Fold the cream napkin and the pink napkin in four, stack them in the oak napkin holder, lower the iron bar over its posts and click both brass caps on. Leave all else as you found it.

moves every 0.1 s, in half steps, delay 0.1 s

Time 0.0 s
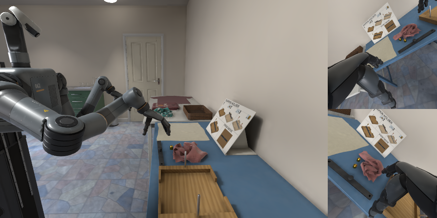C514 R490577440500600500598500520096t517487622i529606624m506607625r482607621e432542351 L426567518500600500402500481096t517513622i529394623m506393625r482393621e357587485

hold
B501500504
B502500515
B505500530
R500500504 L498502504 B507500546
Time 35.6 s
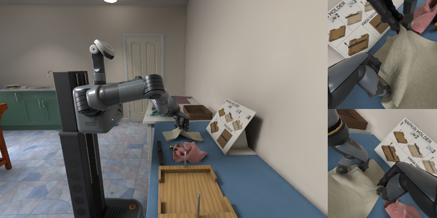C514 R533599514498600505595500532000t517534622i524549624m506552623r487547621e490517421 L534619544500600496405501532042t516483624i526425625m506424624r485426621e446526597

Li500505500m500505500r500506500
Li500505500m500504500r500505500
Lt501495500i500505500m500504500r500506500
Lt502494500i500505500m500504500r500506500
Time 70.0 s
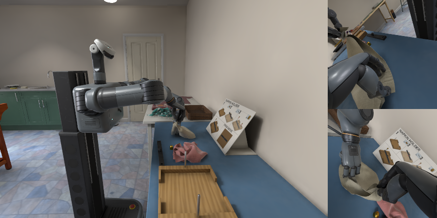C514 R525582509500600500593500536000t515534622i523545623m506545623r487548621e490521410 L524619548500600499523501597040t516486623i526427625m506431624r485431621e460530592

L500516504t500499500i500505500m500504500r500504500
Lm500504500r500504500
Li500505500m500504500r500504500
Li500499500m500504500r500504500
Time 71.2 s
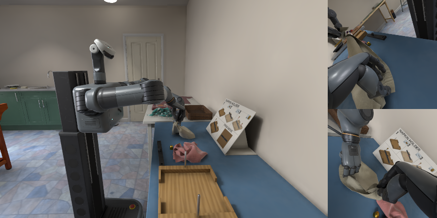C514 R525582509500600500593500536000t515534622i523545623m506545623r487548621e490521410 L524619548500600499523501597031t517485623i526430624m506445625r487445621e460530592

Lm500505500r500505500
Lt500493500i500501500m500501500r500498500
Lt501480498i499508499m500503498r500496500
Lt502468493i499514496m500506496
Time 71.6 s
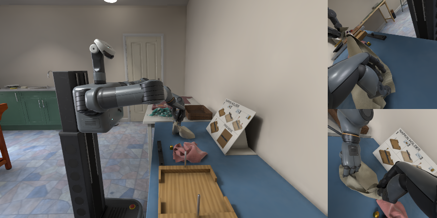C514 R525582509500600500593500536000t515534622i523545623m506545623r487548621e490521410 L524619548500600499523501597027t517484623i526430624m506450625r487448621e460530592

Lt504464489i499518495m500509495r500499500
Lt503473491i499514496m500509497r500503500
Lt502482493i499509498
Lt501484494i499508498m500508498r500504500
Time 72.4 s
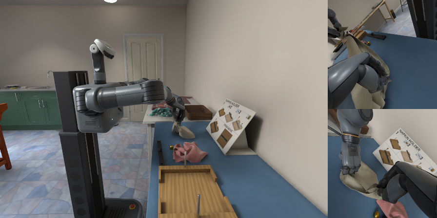C514 R525582509500600500593500536000t515534622i523545623m506545623r487548621e490521410 L524619548500600499523501597000t519461620i524446622m506455623r487451621e460530592

Lt501479491
L500494504
L500466504502500502500m500507496
L500440504502490500500t501478490i499512495
L498424508502478500500
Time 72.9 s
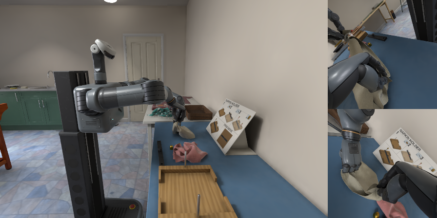C514 R526583509500600500593500536000t515534622i523545623m506545623r487548621e490521410 L525615548500600500523501597000t519460621i524446623m506455624r487452621e459529593

L499426520500470500500e457456512
L502432534500466500500
L502452540500470500500
L502470536498476500500
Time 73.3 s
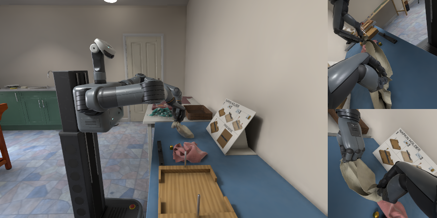C514 R525583509500600500593500536000t515534622i523545623m506545623r487548621e490520410 L525600554500600500500500600000t519460621i524446623m506455624r487452621e450520595

L501484522498486500500
L501492510500494500500
hold
hold
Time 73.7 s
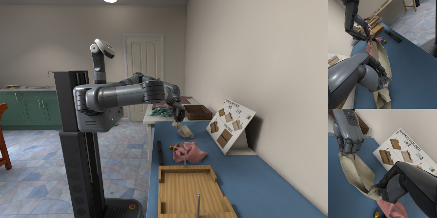C514 R525583509500600500593500536000t515534622i523545623m506545623r487548621e490521410 L525596558500600500491500600000t519460621i524446623m506455624r487452621e445518596

hold
hold
hold
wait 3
R506488500500506498500 L505476520500492498500
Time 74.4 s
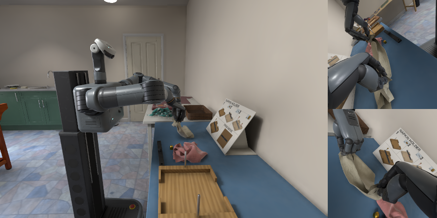C514 R526583509500600500593500536000t515534622i523545623m506545623r487548621e490521410 L525596558500600500492500600000t519460621i524446623m506455624r487452621e445518596

R512476501502510496500 L512450539500484494500
R518462505502514492500 L517428555500478492500
R522454507501516490500 L519418563497476490500
R528446507501516490500 L525410563497472490500
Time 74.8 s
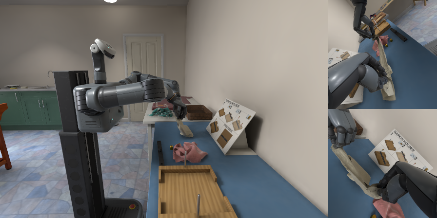C514 R528578509503600501595497530000t515534622i523545623m506545623r487548621e490519411 L527588565504600500482501598000t519460621i524445623m506455624r487452621e441515597

R532440506501516490500 L531408556497472490500
R536434506501518488500 L536406544499472490500
R540430506499518488500e493466528 L542404536499472488500i499513494
R544426504499514488500e491464524 L547404526499480488500
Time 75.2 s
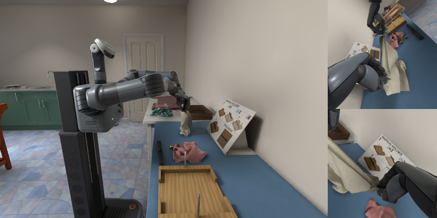C514 R535565511511599501598489518000t515534622i523545623m506546624r487548621e490514415 L534568576511599499463505593000t519459621i524445623m506453624r487452621e435512597

R548422502499508488500e491468518 L551402519501490488500
R552418499499502488500e491472514 L555404515501496488500
R556412497499500488500e491472514 L559404511501498488500
R558408499499500488500e491476518 L558406503501498488500
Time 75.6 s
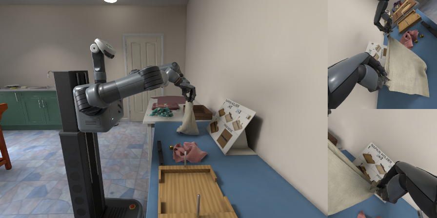C514 R547546512520598500597480511000t515534622i523545623m506546624r487548621e488507420 L546545581521598499455510589000t517457620i524444623m506457622r487452621e440511596

R560408499499500488500e489474523 L558410501501500488500
R560406497501500488500e489474529 L558414499501500488500
R560408497499500488500e485476529 L556418497501500490500
R552424495499500490500 L548434494502500492500
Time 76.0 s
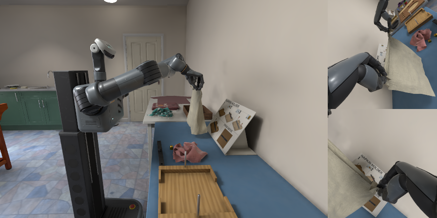C514 R560527512528596501595472511000t515534622i523545623m506545624r487548621e486502425 L559525581529596500455514588000t518457620i524444623m506457622r487452621e454511591

R538444496500500492500 L536452492502500494500
R520470497 L518474495
R506488500
hold
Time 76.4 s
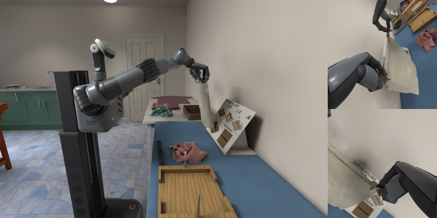C514 R567517512532595500594468511000t515534622i523545623m506545624r487548621e484499431 L566517579532595500456515589000t518457620i524444623m506457622r487452621e464509585

hold
hold
hold
hold
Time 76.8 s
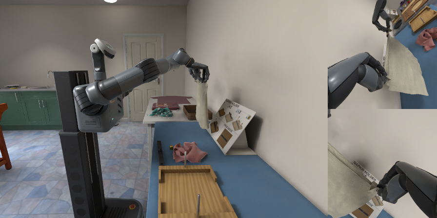C514 R566517512532595500594468511000t515534622i523545623m506545624r487548621e484499431 L565517579532595500456515589000t518457620i524444623m506457622r487452621e463509585

hold
hold
hold
hold
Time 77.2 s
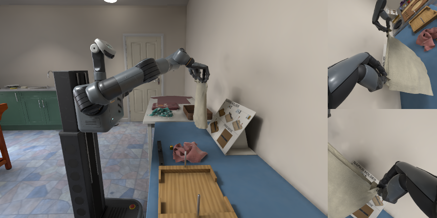C514 R566517512532595500594468511000t515534622i523545623m506545624r487548621e484499431 L565517579532595500456515589000t518457620i524444623m506457622r487452621e463509585

hold
hold
hold
hold
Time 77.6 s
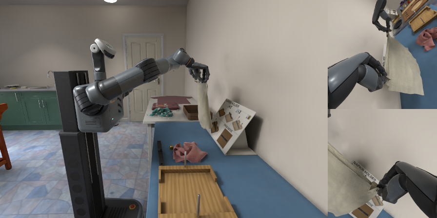C514 R567517512532595500594468511000t515534622i523545623m506545624r487548621e484499431 L565517579532595500456515589000t518457620i524444623m506457622r487452621e463509585

hold
hold
hold
hold
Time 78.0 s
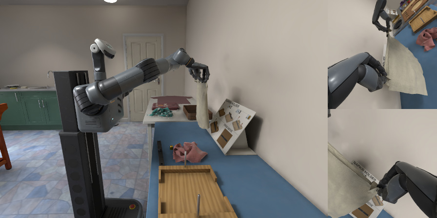C514 R567517512532595500594468511000t515534622i523545623m506545624r487548621e484499431 L565517579532595500456515589000t518457620i524444623m506457622r487452621e463509585

hold
hold
hold
hold
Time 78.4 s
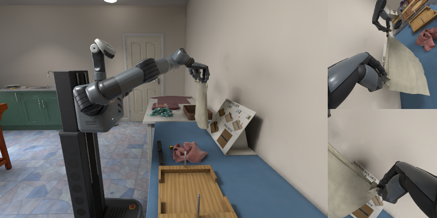C514 R566517512532595500594468511000t515534622i523545623m506545624r487548621e484499431 L565517579532595500456515589000t518457620i524444623m506457622r487452621e463509585

hold
hold
hold
hold
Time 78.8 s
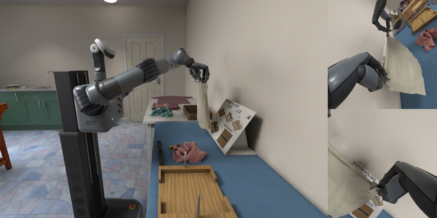C514 R566517512532595500594468511000t515534622i523545623m506545624r487548621e484499431 L565517579532595500456515589000t518457620i524444623m506457622r487452621e463509585

hold
hold
hold
hold
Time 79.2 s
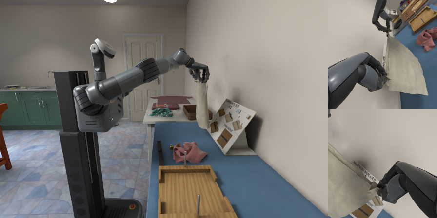C514 R566517512532595500594468511000t515534622i523545623m506545624r487548621e484499431 L565517579532595500456515589000t518457620i524444623m506457622r487452621e463509585

hold
hold
hold
hold
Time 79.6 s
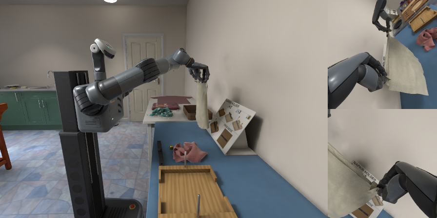C514 R566517512532595500594468511000t515534622i523545623m506545624r487548621e484499431 L565517579532595500456515589000t518457620i524444623m506457622r487452621e463509585

hold
hold
hold
hold
